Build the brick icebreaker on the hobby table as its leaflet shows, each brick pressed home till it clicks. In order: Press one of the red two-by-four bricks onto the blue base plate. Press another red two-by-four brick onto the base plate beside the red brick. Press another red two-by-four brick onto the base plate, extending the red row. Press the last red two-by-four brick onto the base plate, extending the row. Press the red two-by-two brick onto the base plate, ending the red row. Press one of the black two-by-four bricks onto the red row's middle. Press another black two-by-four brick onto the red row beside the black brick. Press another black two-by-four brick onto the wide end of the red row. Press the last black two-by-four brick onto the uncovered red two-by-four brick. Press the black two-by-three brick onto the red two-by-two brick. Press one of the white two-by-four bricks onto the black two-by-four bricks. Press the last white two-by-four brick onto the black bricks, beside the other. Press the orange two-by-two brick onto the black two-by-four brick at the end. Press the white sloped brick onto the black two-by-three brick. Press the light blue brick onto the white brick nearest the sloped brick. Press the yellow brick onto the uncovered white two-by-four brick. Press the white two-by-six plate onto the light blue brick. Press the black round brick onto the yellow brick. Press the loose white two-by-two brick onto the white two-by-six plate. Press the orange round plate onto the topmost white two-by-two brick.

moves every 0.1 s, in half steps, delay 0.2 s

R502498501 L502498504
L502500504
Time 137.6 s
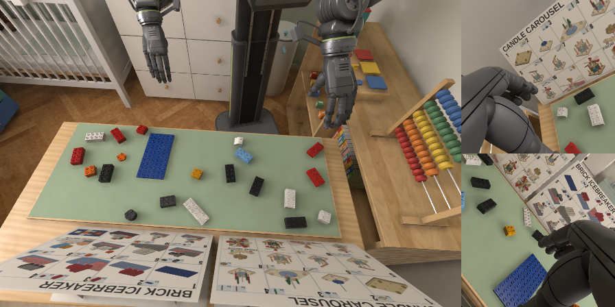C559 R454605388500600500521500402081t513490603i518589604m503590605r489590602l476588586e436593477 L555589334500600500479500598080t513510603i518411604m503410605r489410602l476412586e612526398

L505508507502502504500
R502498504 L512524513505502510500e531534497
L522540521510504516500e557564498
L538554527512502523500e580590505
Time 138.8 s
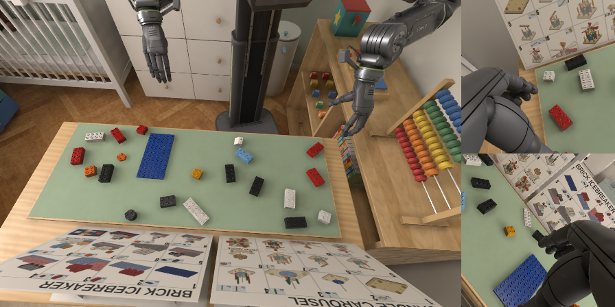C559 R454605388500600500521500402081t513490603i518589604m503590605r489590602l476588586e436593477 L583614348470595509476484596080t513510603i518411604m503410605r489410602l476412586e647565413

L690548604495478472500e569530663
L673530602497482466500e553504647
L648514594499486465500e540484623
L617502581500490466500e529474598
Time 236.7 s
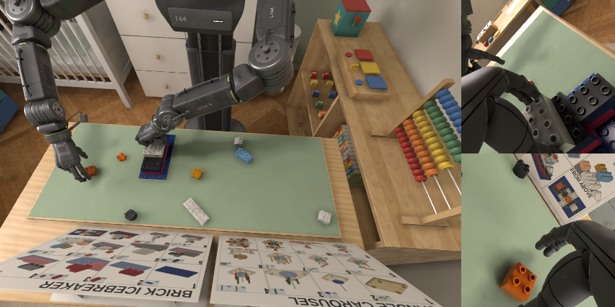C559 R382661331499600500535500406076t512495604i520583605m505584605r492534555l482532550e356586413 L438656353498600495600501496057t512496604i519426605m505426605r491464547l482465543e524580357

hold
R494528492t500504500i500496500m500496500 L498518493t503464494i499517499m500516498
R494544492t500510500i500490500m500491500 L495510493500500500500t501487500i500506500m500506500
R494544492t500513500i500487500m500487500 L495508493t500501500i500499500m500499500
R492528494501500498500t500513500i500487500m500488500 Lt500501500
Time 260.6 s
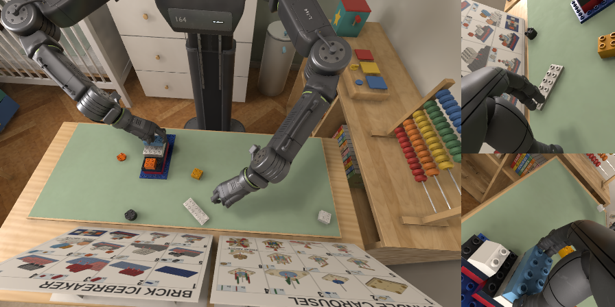C559 R437650353499600500600501497057t513508605i520578606m505578605r492534548l482535543e363585399 L503652303500600500596500528050t512493604i520430605m506429605r491466555l482468550e560581363

Rt504543486i499480499m500477496r500501499l500501500
hold
L498506493
hold
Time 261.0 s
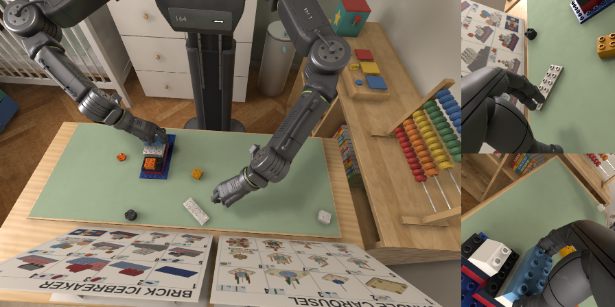C559 R438651353499600500600501497057t513507604i520577606m505577605r492535547l482535543e363586398 L503652303500600500596500528050t512493604i520430605m506429605r491466555l482468550e559582362

hold
R496516499t502534492i499485500m500483498r500501500
R496508499t500512499i500495500m500494500r500501500
R496504499t500499500i500501500m500501500r500499500
R496504499t500499500i500501500m500501500r500499500
R497498500t500498500i500502500m500501500
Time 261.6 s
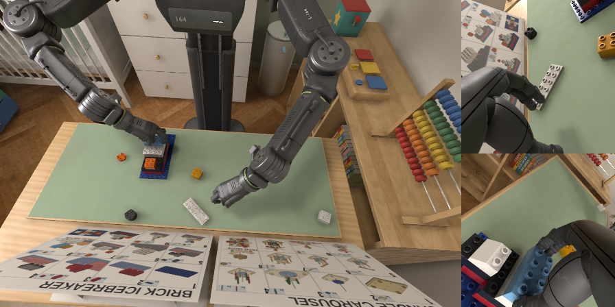C559 R437651353499600500600501497059t513507604i520578606m505578605r492536547l482535543e363586399 L503653303500600500596500528050t512493604i520430605m506429605r491466555l482468550e559582362

R497488500t500498500i500502501m500502501
R500466497t500495499i500505500m500505500r500500501l500499501
R506450490t500487499i500507499m500510500r500498502
R535454472500504500500t500490500m500507500r500499505l500499502
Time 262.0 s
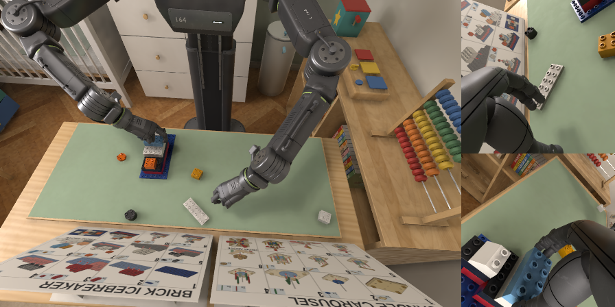C559 R438649353499600500600501497066t513503604i520583606m505581605r492535547l482535543e362584399 L503652303500600500596500528050t512493604i520430605m506429605r491466555l482468550e560582363

R566474453500512500500t500494500i500504499m500502500r500499503l501499505
R591510439500522500500t500500501m500497500r500500503e565518424
R601542431500530500500i500499500m500496500r500501503l500500503e577526421
R604564431500536500500i500498501m500497500l500500501
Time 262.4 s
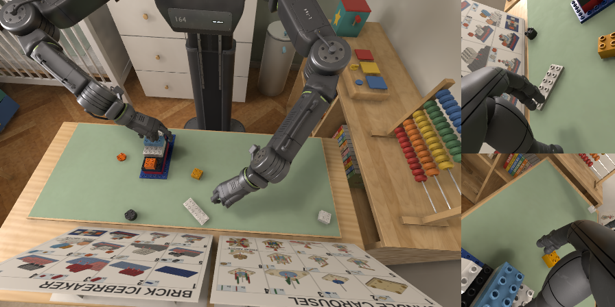C559 R445642349499600500600501493081t513493604i520588605m505588605r492534551l482534547e364583395 L503652303500600500596500528050t512493604i520430605m506429605r491466555l482468550e559582363

R601574434500538497500t500502500i500497501r500500503l500500501
R594574438500536497500t500501500i500497500l500499502
R586568442498530499500i500497500l500500501
R569554453498522499500l500499501
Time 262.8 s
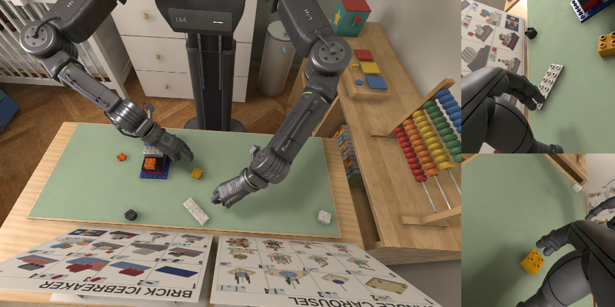C559 R465654336499600501595501470077t513495605i520585606m505584605r492534555l482533549e382592381 L503652303500600500596500528050t512493604i520430605m506429605r491466555l482468550e560581363

R551540465497514500500
R528526479
hold
hold
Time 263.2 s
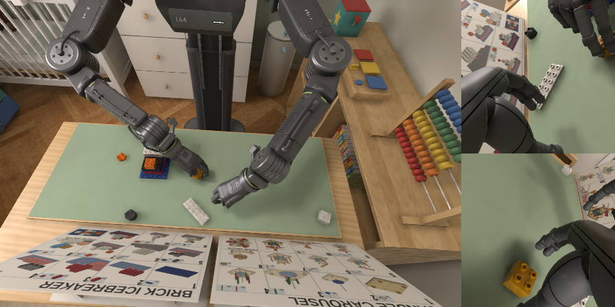C559 R475661330499600501592501461076t513495605i520583605m505584605r492534555l482533550e392596377 L503652303500600500596500528050t512493604i520430605m506429605r491466555l482468550e560581363

hold
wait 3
R497506495
hold
hold
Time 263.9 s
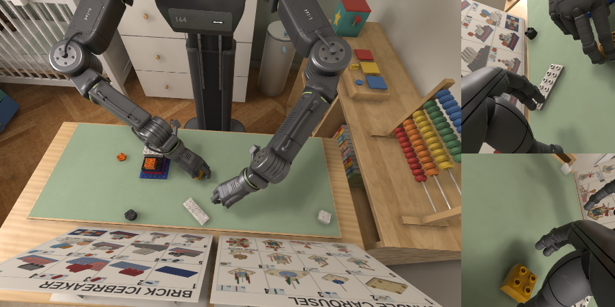C559 R476661329499600500592501460076t513495605i520583605m505584605r492534555l482532550e394597376 L503652303500600500596500528050t512493604i520430605m506429605r491466555l482468550e559581363

hold
R498524496t500503500i500497500m500497500
R500542497501500498500t500508500i500491500m500491500
R500540497t500511500i500488500m500488500
R500526497t500511500i500488500m500488500
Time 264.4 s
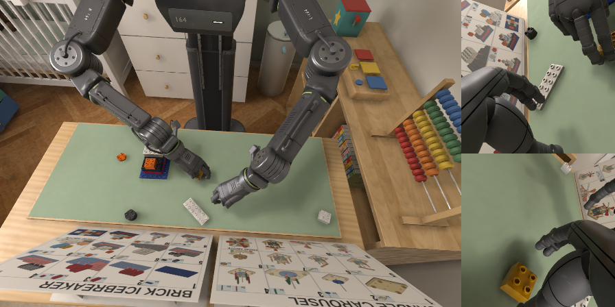C559 R476662329499600500592501460075t513495605i520583605m505583605r492534555l482532550e394598376 L503652303500600500596500528050t512493604i520430605m506429605r491466555l482468550e559581363

Rt500511500i500488500m500488500
R497506497t500511500i500488500m500488500
Rt500510500i500488500m500488500
Rt500510500i500490500m500489500
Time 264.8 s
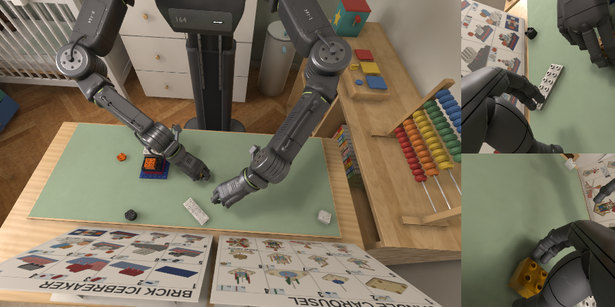C559 R476667329500600501592500460048t513508605i520568605m505569605r492534555l482532550e396600377 L503652303500600500596500528050t512493604i520430605m506429605r491466555l482468550e559581363

Rt500510500i500495500m500495500
Rt500500499i500499500m500499500
Rt501511497i499494498m500495498r500500499l500500499
R495500496t502521493i499489496m499490495r500500497l501500498
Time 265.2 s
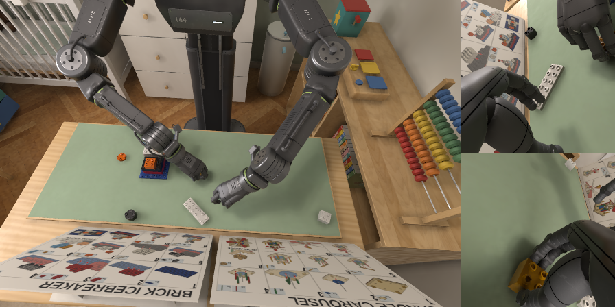C559 R476667329500600501592500460028t512517605i520558606m505558606r492534555l482532550e396600377 L503652303500600500596500528050t512493604i520430605m506429605r491466555l482468550e559581363

R486480501500498500500t503528490i498486495m499487494
R471456507500496500500t503527491l501501498
R439438519500486500500t503528491i498485496m500487495r500500498l501500498e437454509
R409430530501474498500r500500498
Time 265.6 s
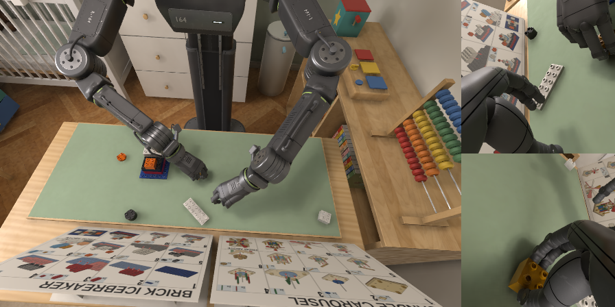C559 R475665329500600500592500461026t513518604i520557605m505557605r492534553l483533548e393598377 L503653303500600500596500528050t512493604i520430605m506429605r491466555l482468550e559582363

R384430541501462498500r500500498l500500498
R373434544501458498500
R373440544501458498500r499500498l500500498
R383448542503464500500
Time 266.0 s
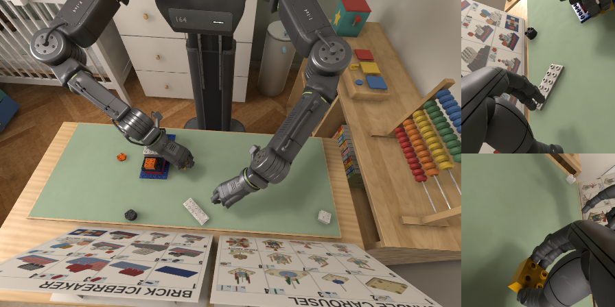C559 R462654334500600500596500472026t513518604i520556605m506557605r492534551l483533547e381592381 L503652303500600500596500528050t512493604i520430605m506429605r491466555l482468550e559582363

R408468532503474500500
R435488521503484500500r500501498l500501499
R463502510
hold
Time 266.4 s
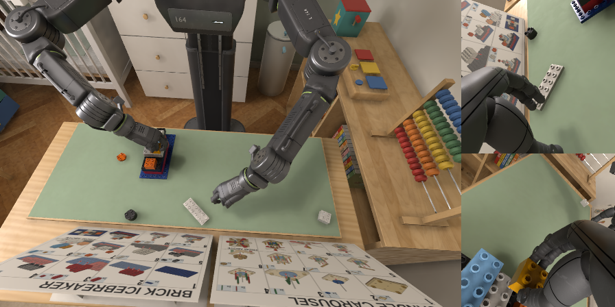C559 R443644342500600499600500493026t513518604i520556605m506557605r492533549l482533545e367585392 L503652303500600500596500528050t512493604i520430605m506429605r491466555l482468550e560582363

hold
Rr500501499l500501499
hold
R497508497
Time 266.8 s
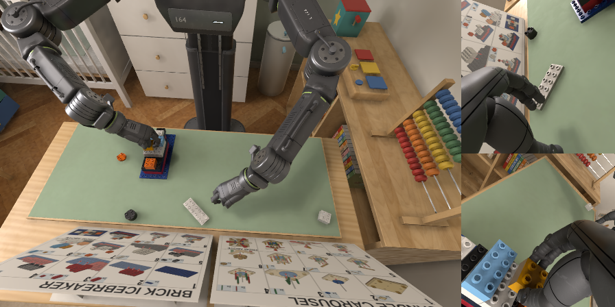C559 R438643344500600500600500497026t513518604i520556605m506557605r492534548l482534544e365584394 L503652303500600500596500528050t512493604i520430605m506429605r491466555l482468550e560582363

R498526499506500500500
R498544499508502499500e512508489
R496544502
R495530503504502501500
R495516503
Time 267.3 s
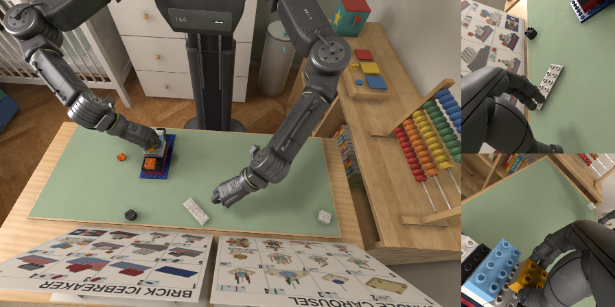C559 R438648344501600503600499496026t513518604i520556605m506557605r492535547l482535543e367586393 L503652303500600500596500528050t512493604i520430605m506429605r491466555l482468550e559581363

R496510502
R500508500
R503506497
R504506498
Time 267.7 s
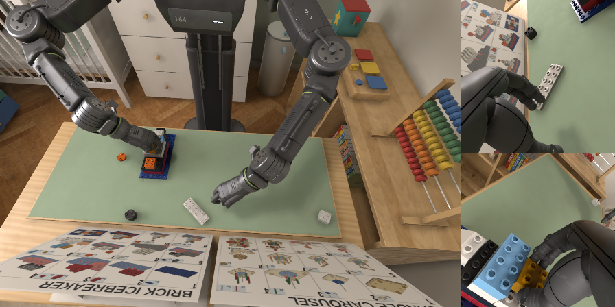C559 R438650345500600504600500495026t513518604i520556605m506557605r492535547l482535543e367587394 L503652303500600500596500528050t512493604i520430605m506429605r491466555l482468550e559581363

R503506497
R498506496
R494508495
R494512495
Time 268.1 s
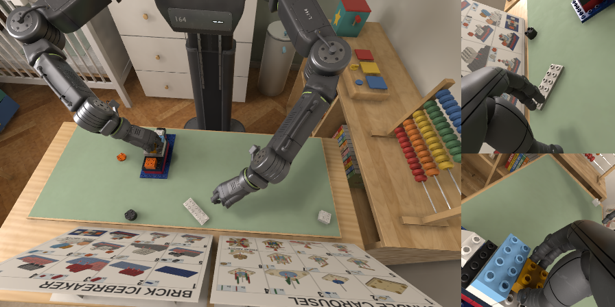C559 R439650345500600504600500495026t513518604i520556605m506557605r492535547l482535543e367587393 L503652303500600500596500528050t512493604i520430605m506429605r491466555l482468550e559581363

R494518495
R494522495
R494524495
hold
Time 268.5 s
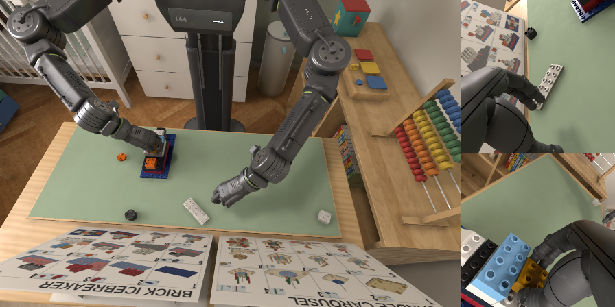C559 R439651345500600504600500495026t513518604i520556605m506557605r492535547l482535543e367587393 L503652303500600500596500528050t512493604i520430605m506429605r491466555l482468550e559581363

hold
hold
R494512498t501521494i499489497m499491497r500501500 L478506489500494500500
R496508499t500507499i500496499m500497499 L455508482500484500500
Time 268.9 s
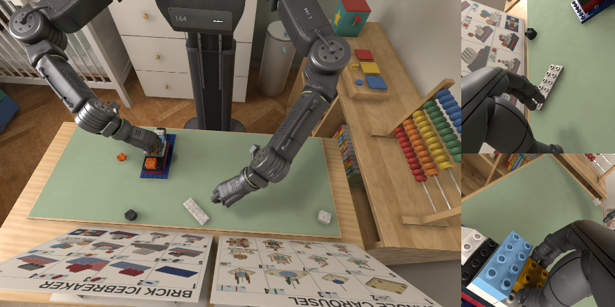C559 R439652345501600504600500496026t513518604i520556605m506556604r492535547l482535543e368588393 L503652303500600500596500528050t512493604i520430605m506429605r491466555l482468550e559582363

R496506499t500499500i500501500m500501500r500499500 L424520475500466500500
R496504499t500499500i500501500m500501500r500499500 L408534472501448498500e454480480
R496498499t500499500i499502500m500502500 L401542471500440500500e434470473
R495490496t500498500i500502500m500502500 L407542471500442500500
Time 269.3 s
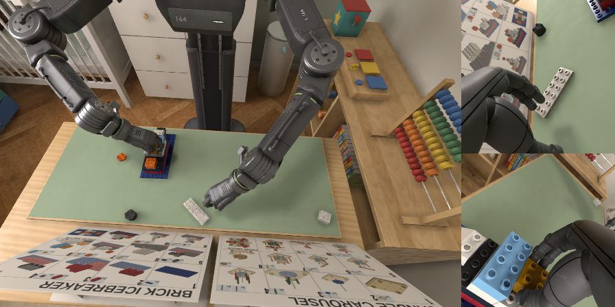C559 R439651345500600504600500495029t513516604i520557606m506558605r492535547l482535543e367588393 L495654300500600500592500540050t512493604i520430605m506429605r491466555l482468550e555582361

R492478485t500495500i500507500m500505500r500500501l500500501 L425536473497456500500
R486470467500504500500t500491500i500512500m500511500r500500503l501498502 L444528476497470500500
R473480435500514500500t500490500i500513500m500513501r500499503l500498504 L469518481497484500500
R462498405497524500500t500493500r500499506l500499503
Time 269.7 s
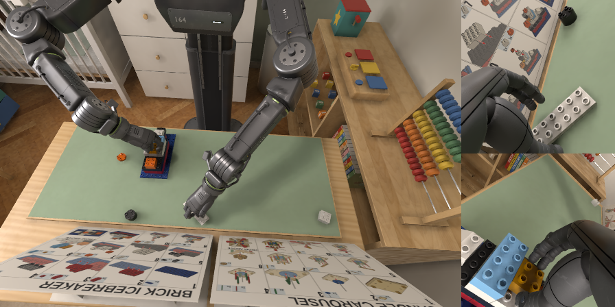C559 R438648343500600504600500495040t513511604i520565606m506564605r492535548l482534544e367586393 L479661297500600500573500568050t512493604i520430605m506429605r491466555l482468550e536579356

R452516383496536502500t500497500m499505500l500500502e525500471
R449526375496544502500l500500501e530502468 L496506492
R449530378496544502500r500500502l500500501e535502464
R453530389496538502500l500500501e537504466
